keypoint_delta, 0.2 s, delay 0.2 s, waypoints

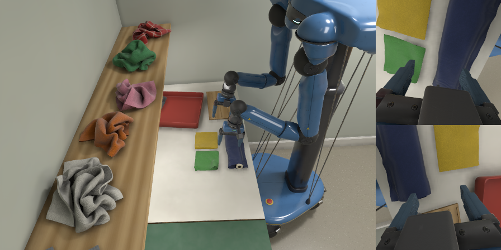R 109 1003 1145, -23 95 -21, -97 -23 1, 84. L 127 1010 946, -16 99 0, 99 16 -1, 90. Base. Camera 1855, -5 68 73, 100 8 0

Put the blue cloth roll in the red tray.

R534511469533493489509509490 L522509493513498501504504501 B499501500
